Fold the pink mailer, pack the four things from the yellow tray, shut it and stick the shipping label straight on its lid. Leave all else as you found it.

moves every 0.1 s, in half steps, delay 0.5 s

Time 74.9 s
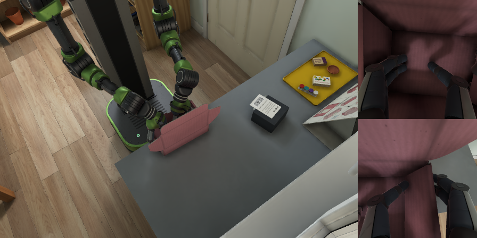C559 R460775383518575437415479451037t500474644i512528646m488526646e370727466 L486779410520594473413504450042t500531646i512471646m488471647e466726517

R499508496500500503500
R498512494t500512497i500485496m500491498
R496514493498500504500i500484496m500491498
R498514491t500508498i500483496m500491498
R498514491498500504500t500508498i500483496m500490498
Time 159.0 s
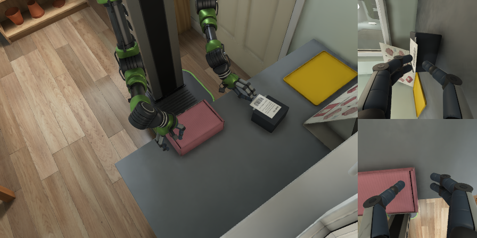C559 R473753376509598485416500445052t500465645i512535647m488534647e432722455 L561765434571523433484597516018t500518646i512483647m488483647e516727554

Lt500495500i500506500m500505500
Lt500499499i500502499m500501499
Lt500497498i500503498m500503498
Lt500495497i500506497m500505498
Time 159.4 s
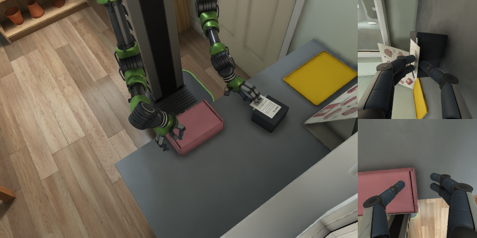C559 R473753376509598485416500445052t500465645i512535647m488534647e432722455 L565766430571523433484597516007t500512646i512488647m488488647e516727550

Lt500492496i500508496m500507497
hold
L500492503m500507497
L498476504
L500458503i500507497
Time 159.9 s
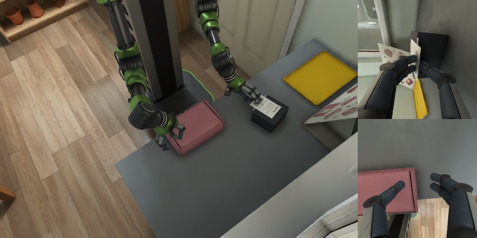C559 R473753376509598485416500445052t500465645i512535647m488534647e432722455 L566766429571523433484597516000t500507644i512491647m488491646e516727549

L500440503
L497424503
L494414500
L481420495
L457434486
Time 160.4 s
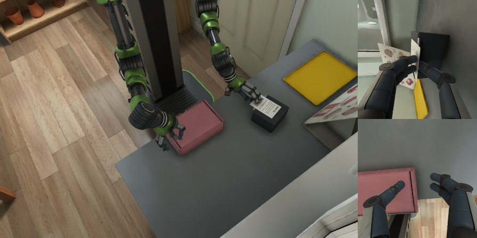C559 R473753376509598485416500445052t500465645i512535647m488534647e432722455 L566765429571523433484597516000t500506644i512492646m488492646e516727549

L443454482
L441472482
L453486487
hold
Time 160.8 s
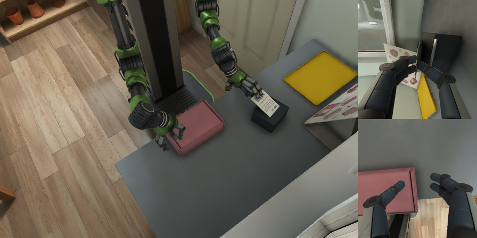C559 R473753376509598485416500445052t500465645i512535647m488534647e432722455 L566754429571523433484597516000t500506644i512493646m488493646e516727549

L486498499
hold
hold
hold
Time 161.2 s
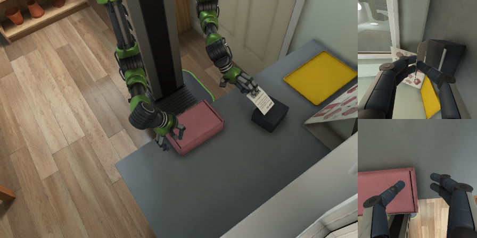C559 R473753376509598485416500445052t500465645i512535647m488534647e432722455 L558745427571523433484597516000t500506644i512493646m488493646e517727547

hold
R501498502
R505498503 B500498500
R508498504 B499496500
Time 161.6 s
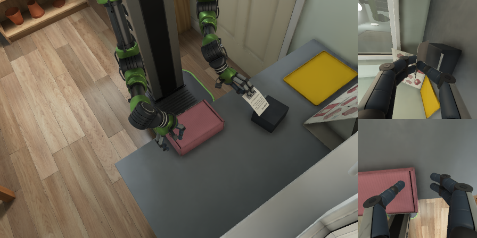C559 R473753376509598485416500445052t500465645i512535647m488534647e432722455 L555745426571523433484597516000t500506644i512493646m488493646e517727546

R509498505 B498495500
R512498505 L498498501 B498494500
R518498509 B498492500
R522498510 B498491500
R525500511 B497490500
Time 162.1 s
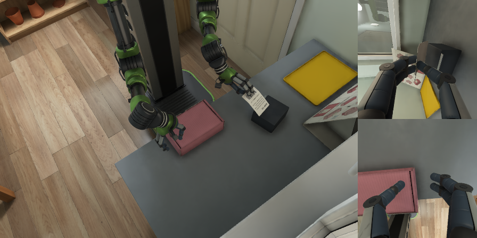C559 R473753376509598485416500445052t500465645i512535647m488534647e432722455 L554745426571523433484597516000t500506644i512493646m488493646e517727546

R527498511 B497489500
R530498511 B497488500
R532498513 B497487500
R534500513 B496486500
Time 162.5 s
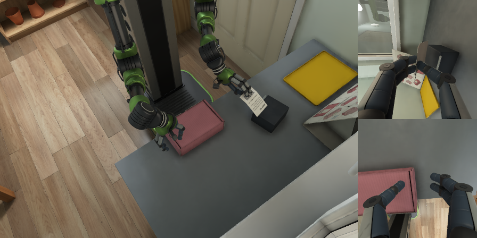C559 R473753376509598485416500445052t500465645i512535647m488534647e430722454 L552745425571523433484597516000t500506644i512493646m488493646e514727545

R537500513 B496485501
R538498515 B496484501
R540498516 Lt500495498i500506498m500507497 B496484500
R541498515 B495484500
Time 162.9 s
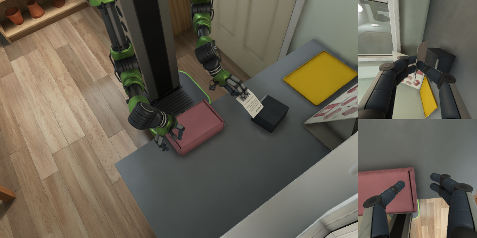C559 R472753376509598485416500445052t500465645i512535647m488534647e427722453 L547745423571523433484597516000t500506644i512493646m488493646e509727543

R543498517 B495484500
R543498517 B496483500
R543498517 B496483500
R543498514 B496484500
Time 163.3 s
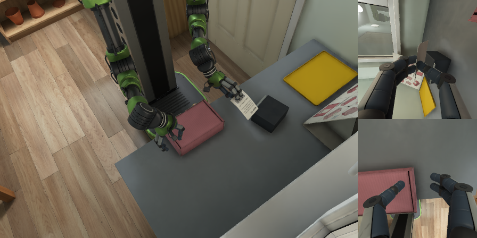C559 R472753375509598485416500445052t500465645i512535647m488534647e422722452 L541745421571523433484597516000t500506644i512493646m488493646e503727541

R541498515 B495484500
R540498516 B496484500
R540498516 B496485500
R538498515 B496486500
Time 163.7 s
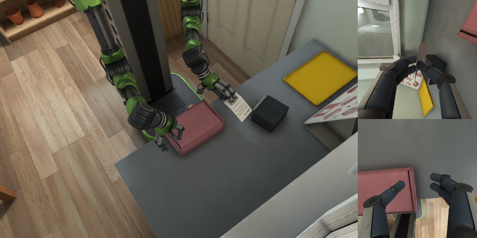C559 R472753376509599485416500445052t500465645i512535647m488534647e417722450 L534745419571523433484597516000t500506644i512493646m488493646e496727539

R537500513 B496486500
R534498513 B497487501
R530498511 B497488500
R529498512 B497489500
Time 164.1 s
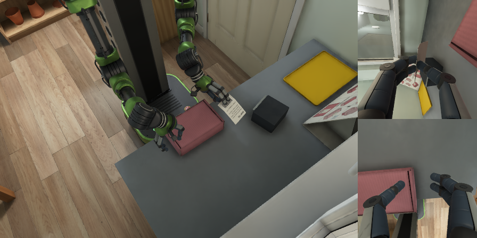C559 R472753376509599485416500445052t500465645i512535647m488534647e412721447 L528745417571523433484597516000t500506644i512493646m488493646e489727537

R526498512 B497490500
R523498509 B498492500
R521498509 B498493500
R516498507 B498495500
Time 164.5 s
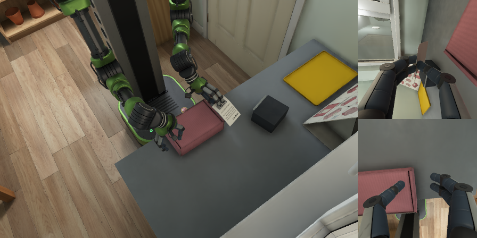C559 R472753376509599485416500445052t500465645i512535647m488534647e409721445 L522745415571523433484597516000t500506644i512493646m488493646e484727535

R512498505 B499496500
R508498506 B499497500
hold
R503500503
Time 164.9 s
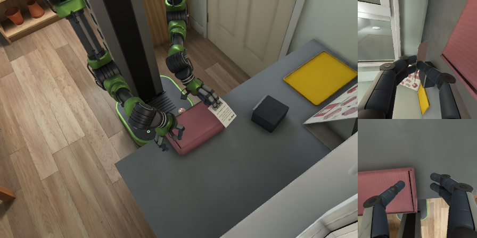C559 R472753376509599485416500445052t500465645i512535647m488534647e406721444 L518745414571523433484597516000t500506644i512493646m488493646e480727534

hold
hold
hold
hold
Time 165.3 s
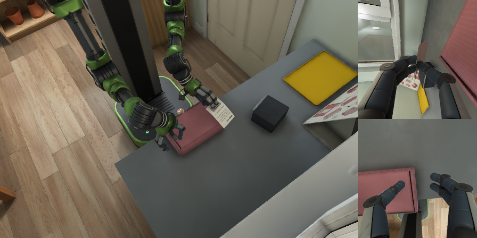C559 R473753376509598485416500445052t500465645i512535647m488534647e405720443 L516745413571523433484597516000t500506644i512493646m488493646e478727533

L478502502500506500500
L456506500500512500500
L430512501499518498500
L412516501499522498500
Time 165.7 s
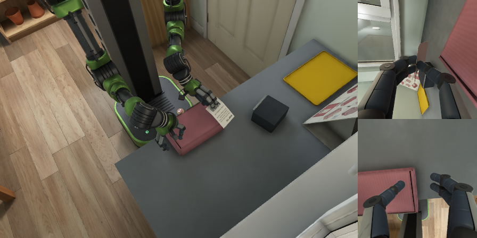C559 R473753376509598485416500445052t500465645i512535647m488534647e405720443 L516745413571523433484597516000t500506644i512493646m488493646e477727533

L402518501497524500500
L398518499497526500500
L409516500497524500500
L426514502500520500500
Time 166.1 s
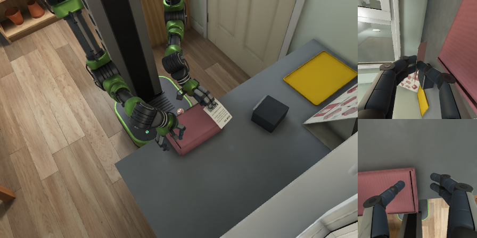C559 R473753376509598485416500445052t500465645i512535647m488534647e405720443 L512746413569523431484597516000t500506644i512493646m488493646e478727534

L453508500500514500500
hold
L490500501
hold
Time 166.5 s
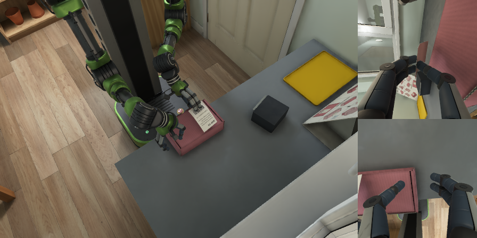C559 R473753376509598485416500445052t500465645i512535647m488534647e405720443 L496748413559521422487598517000t500506644i512493646m488493646e478727538

hold
hold
R520498515t500505500i500492500m500495500 L502508499500502500500
R543496529501500502500i500490500 L502520496501504502500
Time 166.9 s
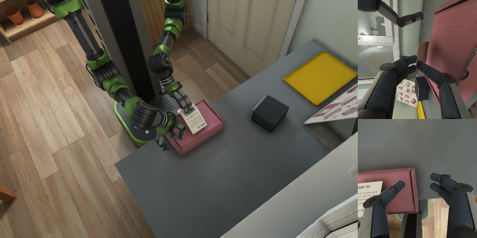C559 R473753376509598485416500445052t500465645i512535647m488534647e405720443 L489750412554521418488598518000t500506644i512493646m488493646e479727539

R568496547505500503500i500495500m500495500 L502528499508504506500
R584496560507500505500t500505500i500495500m500495500 L497530505516502510500
R592496566511500507500m500495500 L495526509524502514500
R591500568512500508500t500502500m500498500 L493524511530500517500
R580514564515500508500t500512497i500490498m500490498 L494520508528500518500
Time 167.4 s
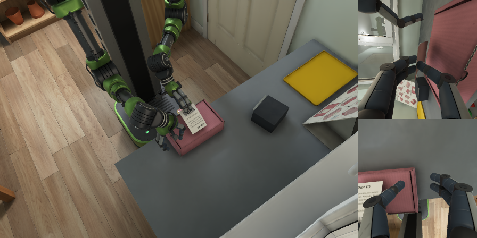C559 R473753376509598485416500445052t500465645i512534647m488534647e405720443 L488750412553521418488598518000t500506644i512493646m488493646e479727539

R564530558515500508500t500504499i500497499m500496499 L497516505523500515500
R543544545512500505500t500511497i500492498m500491498 L497510503516500510500
R526548531508500504500t500495502i500505501m500503501
R510544521
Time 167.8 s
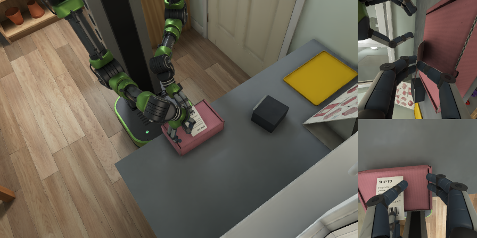C559 R486753385507599489416499445037t500472645i512525647m488527647e411719443 L488755412551529419485596525000t500506644i512493646m488493646e479727538

R502538512 L502500499
R498528507 L503500497
R498522504 L505498496
hold
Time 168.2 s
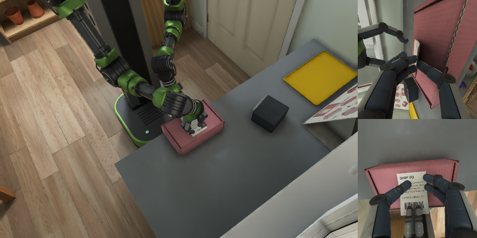C559 R496755393502600496416499445025t500479644i512520645m488521646e418717443 L488758413548543423477590537000t500506644i512493646m488493646e478727534

R497516503
hold
hold
R497518503i500500501m500501501 L502496496t500498499i500503499m500504498
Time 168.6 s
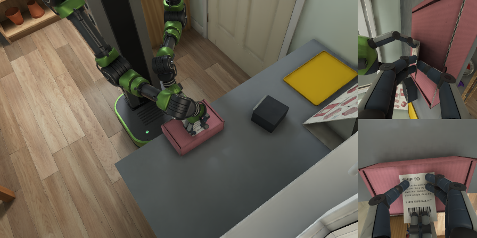C559 R498763397501600499416500445032t500475645i512524646m488524647e418717444 L488759413547546425476589539000t500506644i512493646m488493646e478727533

R497520503t500498501 L502492496t500500501i500501500m500501500
R497522503 L503490495t500502500i500498500m500498500
R497526503 L503492495t500503500i500497500m500497500
Rt500497501 L502492496t500504500i500496500m500496500
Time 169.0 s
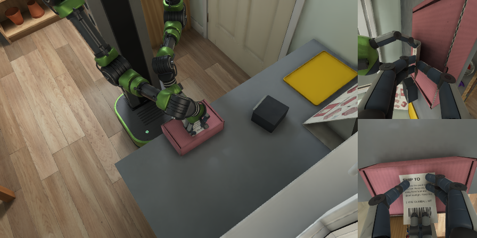C559 R499763397502600498416500445032t500475645i512524646m488524646e418717444 L488759413547546425476589539000t500506644i512493646m488493646e478727533

L502494496t500509500i500492500m500492500
Rm500501501 Lt500511501i500493500
Lt500511501i500494500m500494500
L498500501t500508501
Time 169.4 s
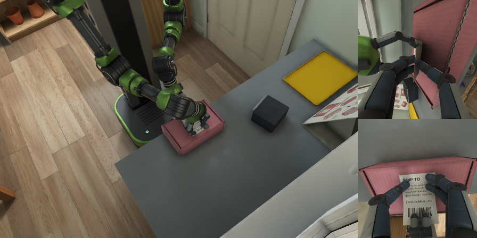C559 R499763397502600498416500445032t500475645i512525646m488524646e418717444 L488758412547546425476589539000t500507644i512492647m488492646e477727532

L498500504t500506501m500498501
Rt500496502 L495500507t500503501
Ri500500502 L495500507t500501501
L495500507t500499500
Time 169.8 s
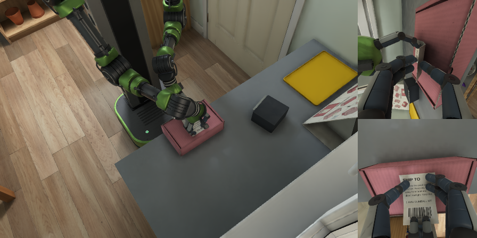C559 R499763396502600498416500445032t500475645i512525646m488524646e418717444 L489757412547546425476589539013t500515644i512485646m488486646e477727532

Rt500495502 L497500505t500498500
Rm500502502 L497500505t500497500
L496498508t500496500
Rm500502501 L496498508t500496499
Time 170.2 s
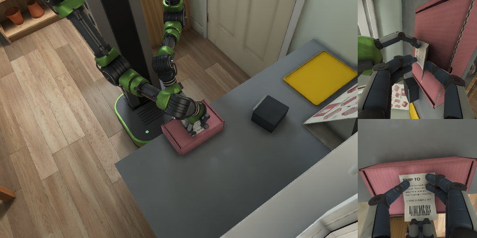C559 R499763396502600498416500445032t500475645i512525646m488524646e418717444 L488757412547546425476589539024t500524646i512482646m488482647e477727532

L495498509t500495499
L495498509t500495498
Rt500494501m500503501 L493498511
L493498511t500496498
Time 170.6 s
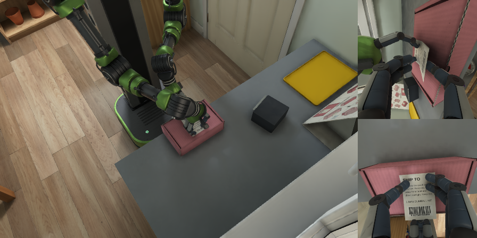C559 R499763396502600498416500445032t500475645i512524647m488524647e418717444 L488757413547546425476589539024t500523646i512482646m488482647e478727533

Rt500494502 L493498511t500495498
L493498511t500495497
Ri500501501 L493498511
L493498514t500495497
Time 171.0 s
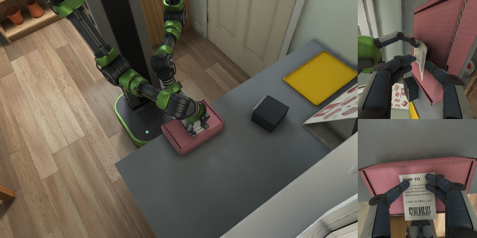C559 R499763397502600498416500445032t500475645i512524647m488524647e418717444 L487757414547545424476589539022t500521647i512482646m488482647e478727534

Rm500504501 L493496514
Rt500493502 L493496514
L493496514
hold
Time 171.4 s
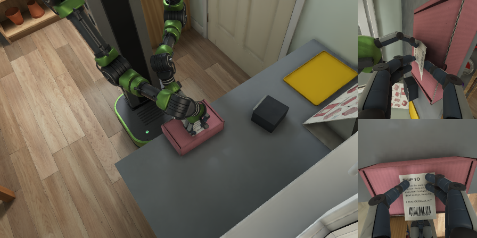C559 R499763397501600498416500445032t500475645i512524647m488524647e418717444 L487757415547545424476589539021t500520646i512482646m488482647e478727534

Lt500495497
Rt500492502 L495498509
hold
Lt500497499
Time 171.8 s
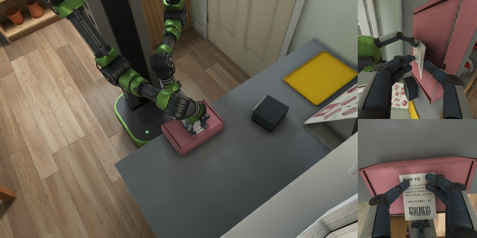C559 R499763397502600498416500445032t500475645i512524646m488524646e418717444 L486757415547545424476589538021t500520646i512482646m488482647e478727535

Lt500502501
Lt500503502
L498498504t500512502i500491500m500491500
Rt500491502 L490494516t500518501i500483500m500484500
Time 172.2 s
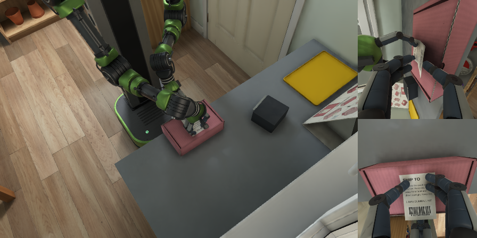C559 R499763397502600498416500445032t500475645i512524646m488524646e418717444 L486757416547545424476589539020t500519645i512482646m488482647e478727535

R497518505m500505502 L480488538i500485500
R496502508i500501502 L470482564
R488492523 L479470590
R472490547 L504454614
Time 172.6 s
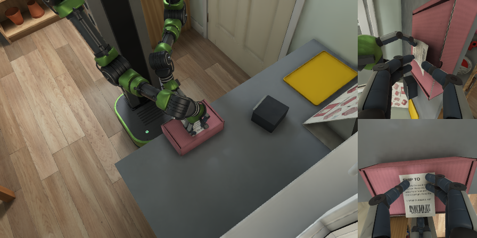C559 R499763396502600498416500445032t500475645i512524646m488524646e418717444 L485756417547546425476589539018t500517644i512482646m488482647e478727536

R464500556501500502500i500501500 L538442627
R469514547t500503499m500499499 L568438631
R482522528t500506499i500499499m500497499 L582444614
R492520512t500507499m500496499 L582454588
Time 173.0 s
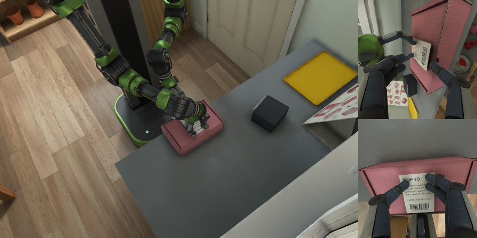C559 R499763396502600498416500445034t500474646i512524647m488524647e418717444 L483755422547546425476589539050t500534646i512467647m488467647e479727540

R494512508t500505499i500497499m500495499 L563468557
R491496508t500508497i500494498m500492498 L538482530
R480490522t500511496i500492497m500490497
R468488545t500508498i500495499m500494499
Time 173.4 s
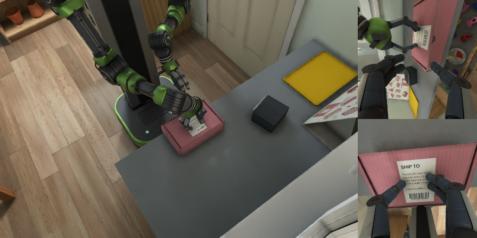C559 R494763404501600499416500445042t500467647i512525648m488528648e413720449 L486747440547546425476589539052t500535645i512466647m488466647e483723558

R464496554t500497501i500505501m500505501
R470516546t500494503
R482526525
Rt500498501
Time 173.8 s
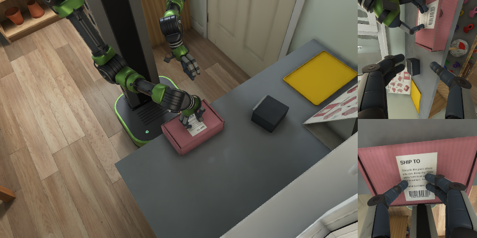C559 R494763405501600499416500445032t500474645i512522646m488523646e412721450 L498741452547546425476589539052t500535645i512466647m488466647e479719571

R493500504
R488472502t500498501
R478440495498500501500t500498501i500501501
R459408482495500497500
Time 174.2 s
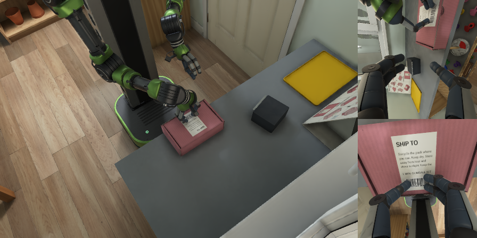C559 R489763412501600499416500445029t500477645i512522646m488522646e407723455 L498740453547546425476589539052t500535645i512466647m488466647e479718572

R433404473488500492500
R407418463483500489500
R387438456478500487500
R375452451476500486500
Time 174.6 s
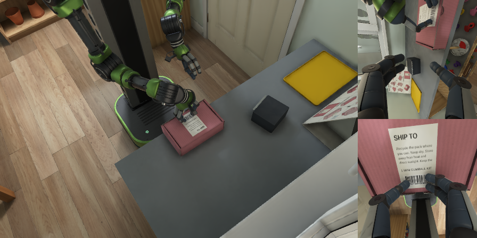C559 R488763413501600499416500445032t500475645i512524646m488524646e405724456 L498741452547546425476589539052t500535645i512466647m488466647e479718572

R379466452476500486500
R396478460478500487500
R426488474484500490500
R459494485
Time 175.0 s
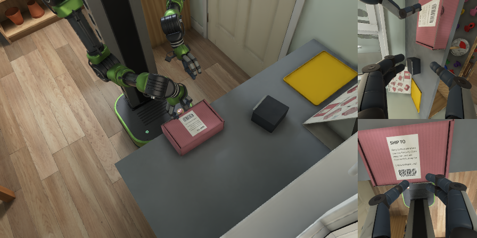C559 R479749409505600494416500445034t500474646i512525647m488525646e402724457 L498741452547546425476589539052t500535645i512466647m488466647e479718572

R482498494
hold
hold
hold
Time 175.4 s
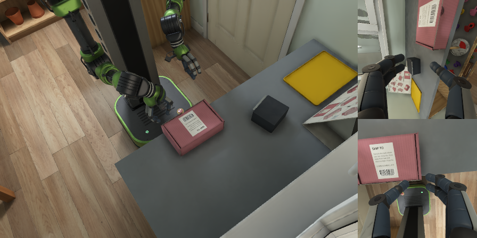C559 R461743401513597481416501445034t500474646i512525647m488525646e392726463 L498741452547546425476589539052t500535645i512466647m488466647e479718572

hold
R498498501
R497498500
hold
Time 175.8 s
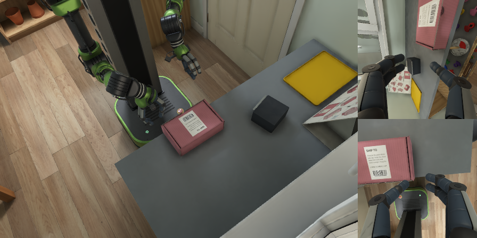C559 R456742399516596477416500445034t500474646i512525647m488525646e389727466 L498741452547546425476589539052t500535645i512466647m488466647e479718572

R497500500
hold
hold
hold
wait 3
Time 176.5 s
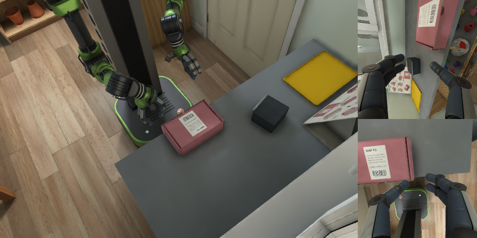C559 R456742399515596477416500445034t500474646i512525647m488525646e389727466 L498741452547546425476589539052t500535645i512466647m488466647e479718572

hold
hold
hold
hold
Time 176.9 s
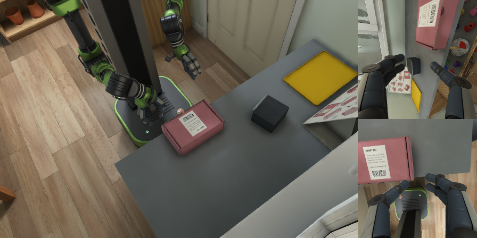C559 R455742399515596477416500445034t500474646i512525647m488525646e389727466 L498741452547546425476589539052t500535645i512466647m488466647e479718572

hold
hold
